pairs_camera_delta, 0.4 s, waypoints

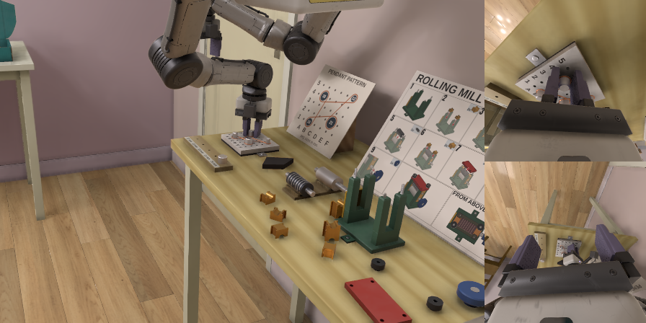R -122 -334 1582, -6 92 39, 69 -25 68, 94. L 29 -88 1511, -6 92 39, 95 17 -26, 22. Base. Camera 1342, 6 -92 -39

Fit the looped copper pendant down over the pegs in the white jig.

L: position x=+0 y=+0 z=+0 grip=+15 | base forward=+0 left=+0 turn_left=+0.0
